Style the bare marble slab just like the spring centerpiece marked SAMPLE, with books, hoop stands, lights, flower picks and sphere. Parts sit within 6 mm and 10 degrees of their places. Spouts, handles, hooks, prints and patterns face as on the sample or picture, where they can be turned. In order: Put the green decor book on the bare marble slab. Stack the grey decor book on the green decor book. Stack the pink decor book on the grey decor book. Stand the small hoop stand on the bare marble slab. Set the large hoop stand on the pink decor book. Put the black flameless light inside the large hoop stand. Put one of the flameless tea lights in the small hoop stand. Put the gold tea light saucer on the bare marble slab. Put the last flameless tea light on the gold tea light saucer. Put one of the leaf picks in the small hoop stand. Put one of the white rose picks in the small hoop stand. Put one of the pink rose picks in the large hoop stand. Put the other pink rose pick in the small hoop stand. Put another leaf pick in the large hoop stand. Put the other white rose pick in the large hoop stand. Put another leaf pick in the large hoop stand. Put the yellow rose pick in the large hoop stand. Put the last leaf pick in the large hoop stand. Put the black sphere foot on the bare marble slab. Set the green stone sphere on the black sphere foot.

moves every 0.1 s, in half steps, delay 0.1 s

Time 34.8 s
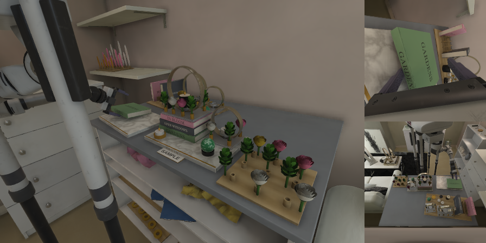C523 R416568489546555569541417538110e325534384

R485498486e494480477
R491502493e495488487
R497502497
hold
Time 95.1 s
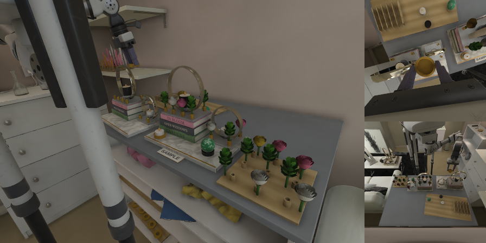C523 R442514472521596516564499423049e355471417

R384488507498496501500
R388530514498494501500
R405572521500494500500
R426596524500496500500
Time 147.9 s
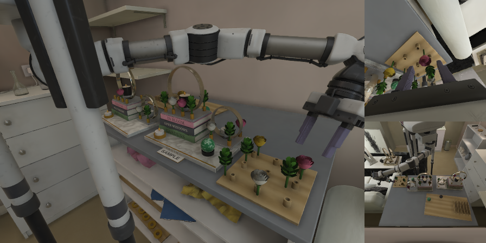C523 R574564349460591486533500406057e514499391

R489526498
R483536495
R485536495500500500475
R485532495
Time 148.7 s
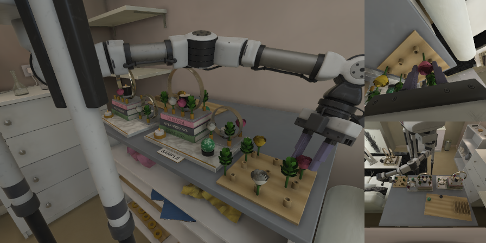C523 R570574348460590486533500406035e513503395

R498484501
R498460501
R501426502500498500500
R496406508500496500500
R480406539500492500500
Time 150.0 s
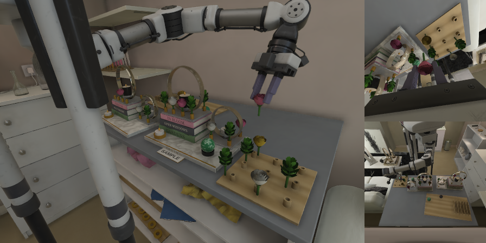C523 R552540384463591481545500411035e490480430

R444466611501494502500e421470553
R444466611500494500500e421472547
R444466611500492500500
R441470610501492502500
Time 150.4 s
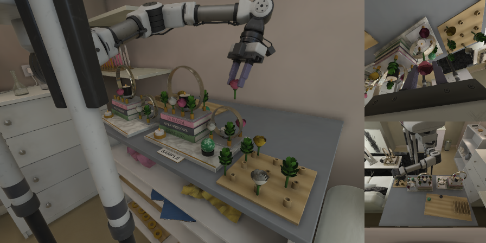C523 R540533407464591479549499413035e473474442

R439474609501492502500
R434482606500492500500
R429490606500492500500
R421502602501492502500
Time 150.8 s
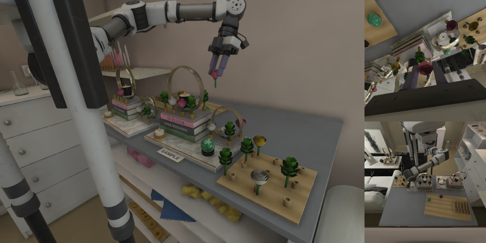C523 R527528430466591477555499416035e457471450

R417514595501492502500
R412528586500492500500
R409540579500492500500
R408552569500492500500
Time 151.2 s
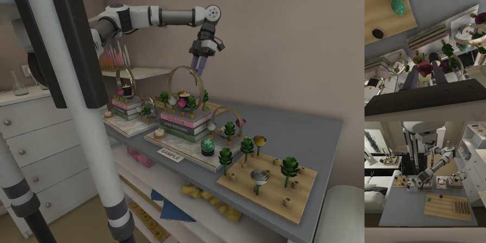C523 R510530450467591474560499420035e439472455

R407560560500492500500
R405564555501492502500
R406566552501492502500
R412566539500494500500
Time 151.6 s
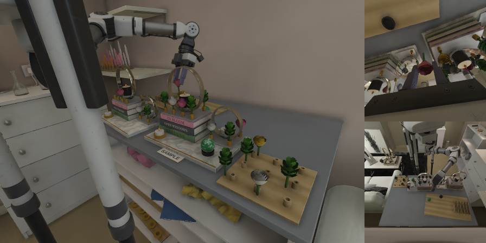C523 R490542463468591472565499424035e421476458

R421566523500496500500
R441560500
R458552483500498500500
R470542476
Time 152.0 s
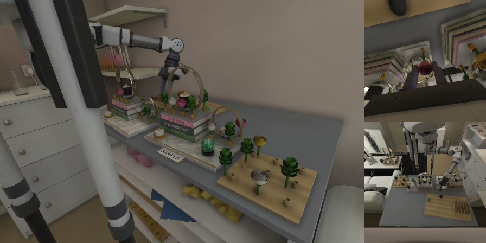C523 R473556468469591471567499426035e408482457

R477532478
R487518488
hold
R500500500
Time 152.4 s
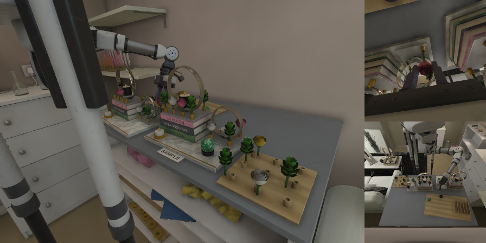C523 R469563464469591471567499426035e403484457

hold
R500502500
R500504500
R503508501
R503510501
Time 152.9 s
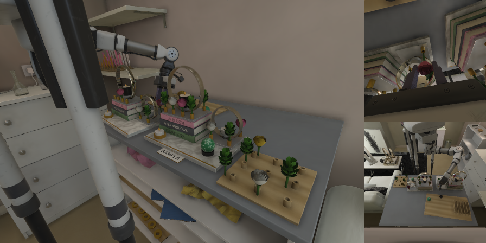C523 R468563464469591471567499426035e403484457

R500512500
R500512500
R500510500
R500510500
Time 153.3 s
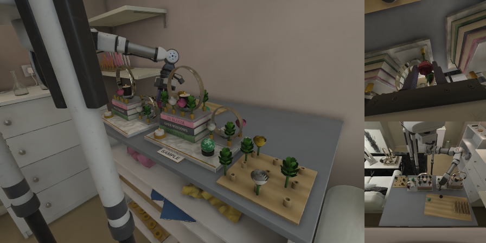C523 R469566464469591471567499426035e403486457

R500510500
R500510500
R500510500
R500512500
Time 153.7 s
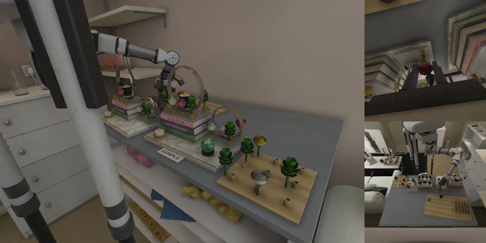C523 R469568464469591471567499426035e404487458

R500510500499500498511
R500506500
hold
hold
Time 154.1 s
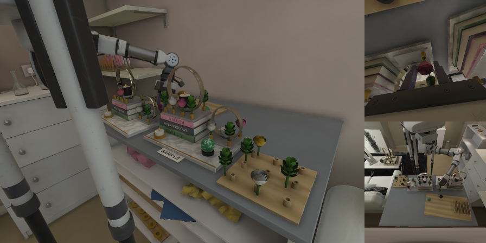C523 R469570464470591471567498426047e403488458

hold
hold
hold
hold
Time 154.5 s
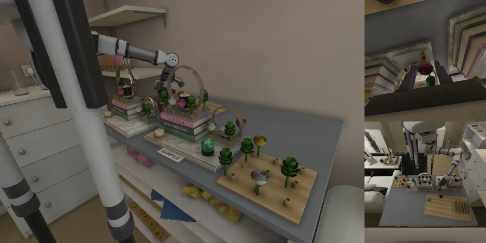C523 R469570464470591471567498426046e403488458

hold
hold
R506482506
R515462512
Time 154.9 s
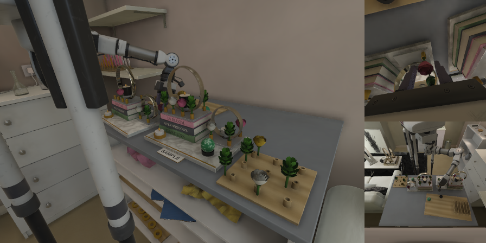C523 R469569464470591471567498426046e403488458

R529444511
R545434507502502499511
R571428496
R591428487502502499500
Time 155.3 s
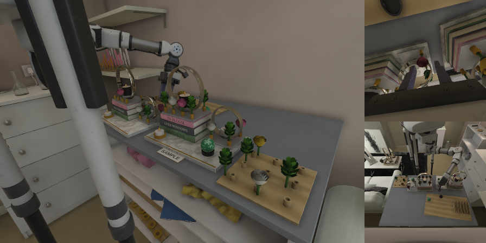C523 R476557466470591472567499426046e408483458

R601428479504502499500
R602430477503502497500
R603432472501502497500
R603436466501502497500
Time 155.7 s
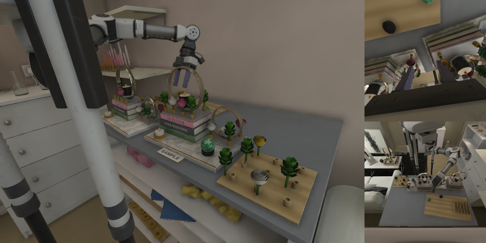C523 R497542462471592474566499425057e424478458

R600446452503504497500
R596458436503504497500
R588474420502504495500
R582488408
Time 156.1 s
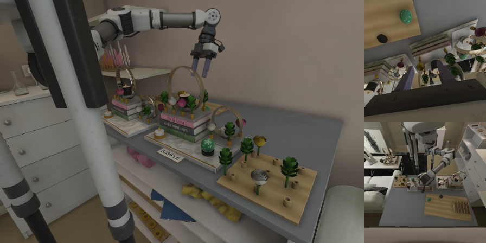C523 R518532451472593476564499423057e442474455

R570502397503502497500
R560512392503502497500
R549522387503504497500
R543528387
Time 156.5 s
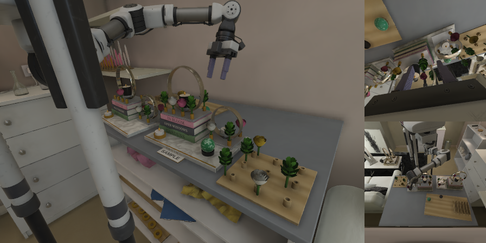C523 R532532429474594478563500422057e456473451

R540534386501502497500
R538534385501502496500
R538534385501502496500
R538534385501502497500
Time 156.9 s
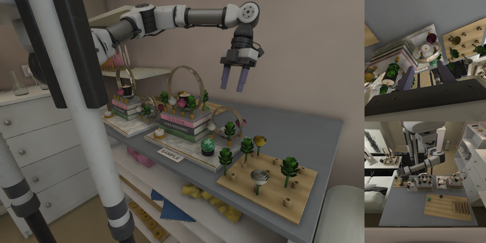C523 R540539405475595480561499421057e468475446

R539534387501502497500
R539534387503504497500
R539534387
R538532385501502497500
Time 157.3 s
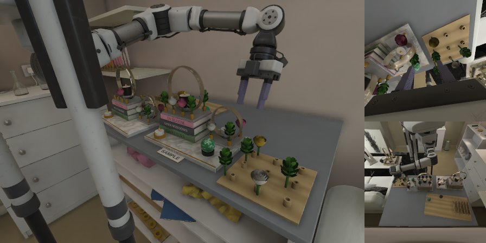C523 R548547381476595483559500419057e482477437

R538534385501502496500
R539534387501502496500
R535530394501502497500
R533528406501502497500
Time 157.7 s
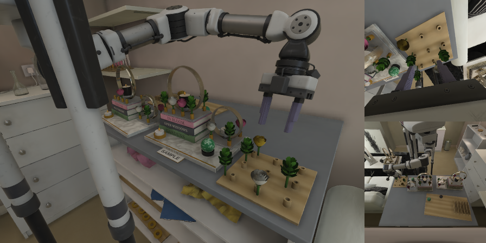C523 R556554357477596484558500418057e497482423

R525520427501502497500
R515514452
R507508478
hold
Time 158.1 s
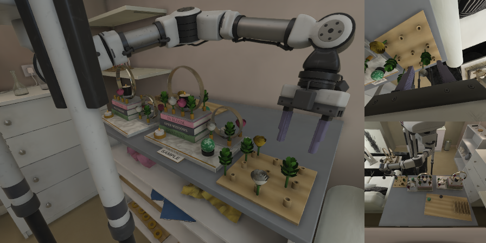C523 R561558343478596485557500418057e505485411

hold
R500498500
hold
hold
hold
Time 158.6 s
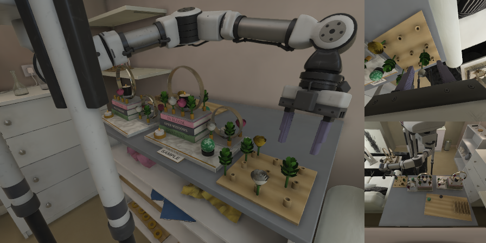C523 R561558343478596485557500418057e506486410

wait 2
R495512498
R492526496
R492538494
R492542494
R490540495
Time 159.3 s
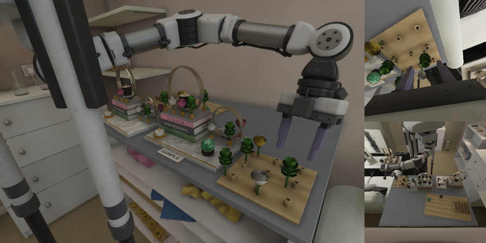C523 R560562343478596485557500418057e506488410

R492536494500500500475
R494532496
R494528496
R495516498
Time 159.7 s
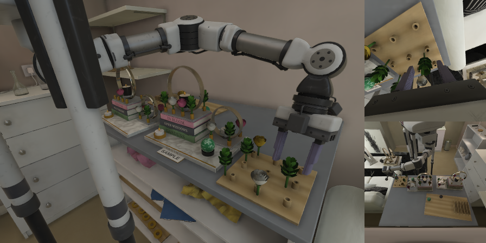C523 R558570342478596485557500418057e507491410

R497506499
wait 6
R500502500
hold
hold
R500482500
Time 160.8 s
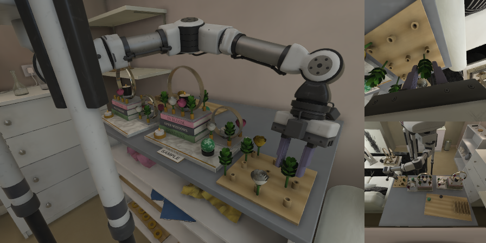C523 R557572341478596485557500418036e507492411

R497460503501502497500
R481438519501512496500
R463426539498522494500e464444542
R446418557498532494500e448438558
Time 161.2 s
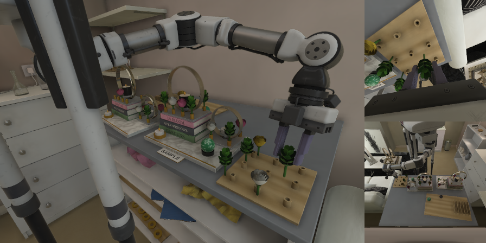C523 R555563344479597486552499415036e505488413

R435416568500538494500
R428418572502542493500e432458571
R425422575502542493500e427482577
R422432580500542494500e421488577
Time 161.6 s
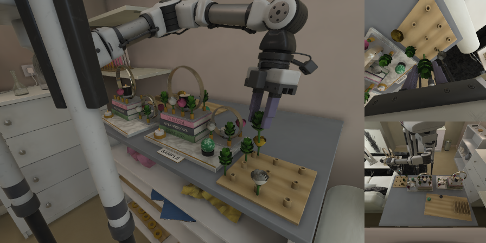C523 R541545358482598491527496404036e492476426

R420442586501544496500
R414450587502544495500
R410458589502544495500
R411466591503544497500
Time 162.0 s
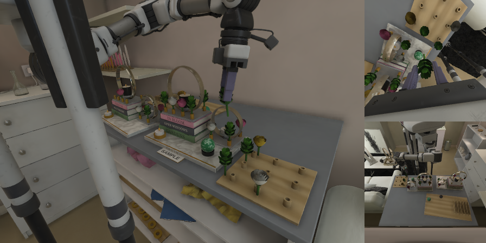C523 R524533375486599497496496400036e474472441

R410474593501544497500
R410480593502544499500
R408484594504542499500e370516541
R408484594504542499500e365520531
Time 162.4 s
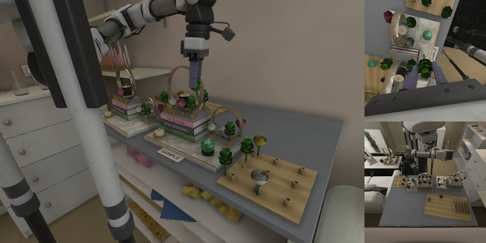C523 R506528394489599502465498406036e449473453

R406484595504542499500e357524521
R408486594504542501500e349512504
R409486596504542501500e344502485
R409486596505542502500e340496467
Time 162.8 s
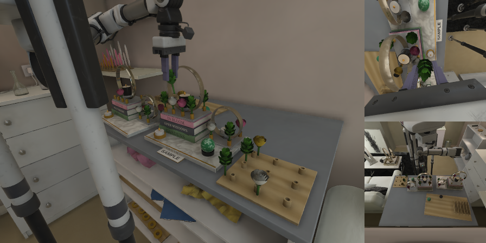C523 R486525414492599508439501421036e419477458

R408486594505542502500e343494451
R408490594505542502500e350494436
R408490594505542502500e360504428
R408494594507544502500e374510419
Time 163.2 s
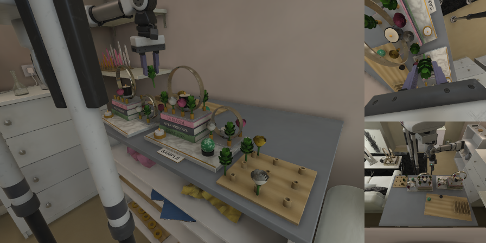C523 R467522434495599513418504443036e387476448

R408498594508544504500e389516418
R408502594508542504500e405516417
R410506593508542504500e422532428
R410514593508542506500e435552442
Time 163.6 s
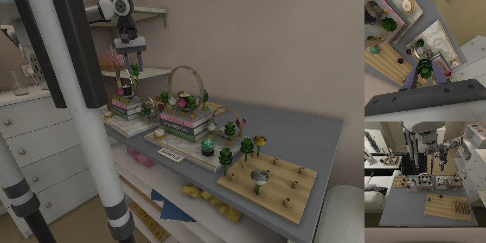C523 R448522453499598519404505471036e362479431

R412524593508542506500e447566453
R421536583508536506500e458560458
R437546567506530506500e470552468
R463556540504518505500
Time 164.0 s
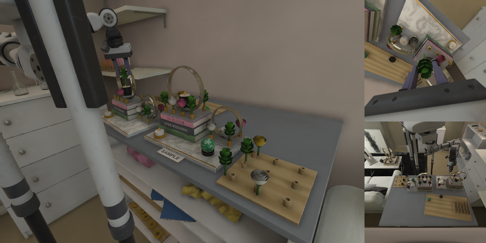C523 R430528471502597525400502499036e350491420

R487564517503508501500
R499560503
R502548499
R502526499
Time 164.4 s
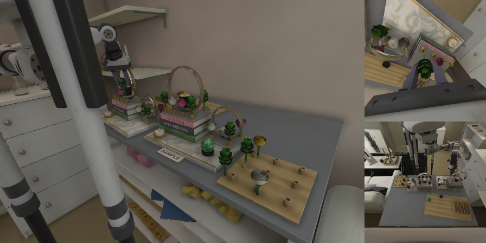C523 R427540475502596526400501505036e348499417

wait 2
R500500500
hold
R500504500
R500508500498500501500
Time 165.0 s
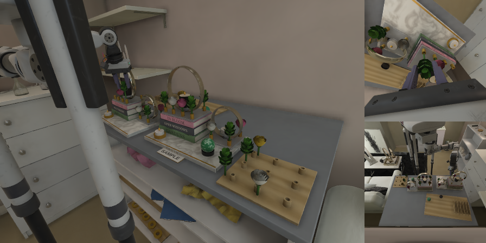C523 R427542475502596526400501505036e347501417

R500510500
R500510500
R500510500
R500510500
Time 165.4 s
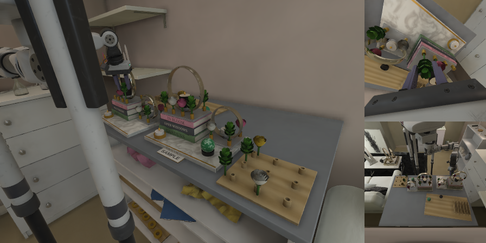C523 R427544475502597525400501505036e347502417

R500510500
R500512500
R500510500
R500510500
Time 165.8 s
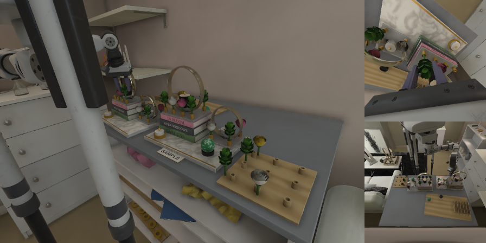C523 R427547475502597526400501505036e347503417

R500510500
R500510500500500500511
R500506500
hold
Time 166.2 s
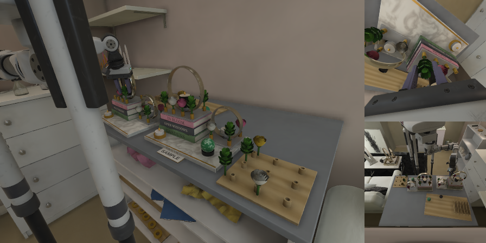C523 R427549475502597525400501505036e347504417

hold
hold
hold
hold
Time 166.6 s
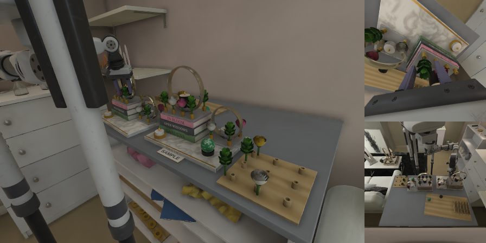C523 R427549474502597526400501505047e347504417

hold
hold
R500482494
R500460489
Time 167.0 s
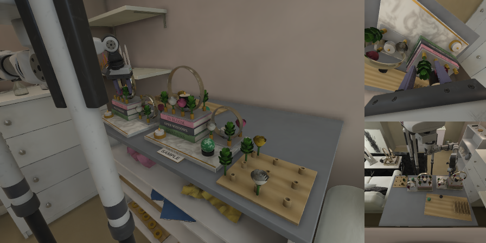C523 R427549475502597526400501505047e347504417

R500442483500498500500
R508436474500496500500
R528440452499486503500
R552450431498476505511
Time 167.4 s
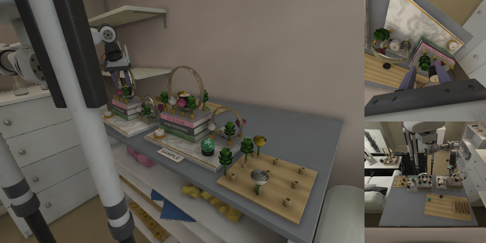C523 R428538471502597526400501503047e347498416

R570462416498470505500e546402539
R579472411498466505500e563390546
R579482406498462507500e581408562
R581490406498462507500e601430575
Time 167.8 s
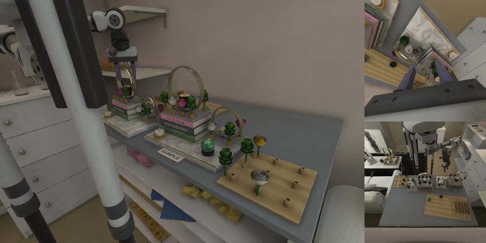C523 R440529455493597524401497483058e356480424

R583500405500462506500e616430571
R582506403502462506500e634444574
R582510403503464508500e652472582
R583514405503464508500e666498581
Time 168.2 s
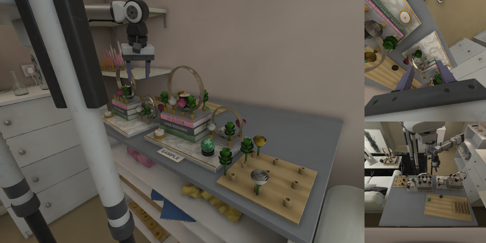C523 R457528435481596521410492457058e380465439

R584518407505464507500e680514570
R583520405505464507500e682512546
R581520406507464508500e683514525
R581520406507464508500e677502497
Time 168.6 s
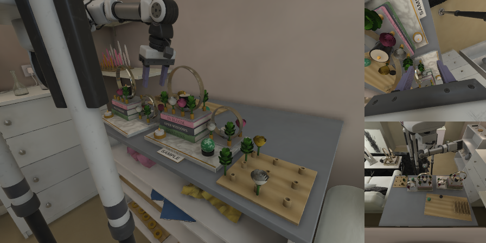C523 R474532415470594517425488435058e416466453

R583520405509464507500e671516484
R581520406509466507500e663520468
R581522406510468509500e651516453
R581522406512468509500e637506439
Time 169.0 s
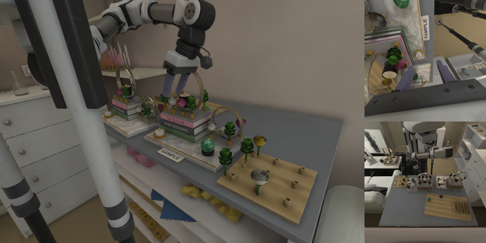C523 R491536395459590515445488417058e453468450

R581524406511470507500
R582528408511472507500
R580534408510476505500
R580538408508480506500
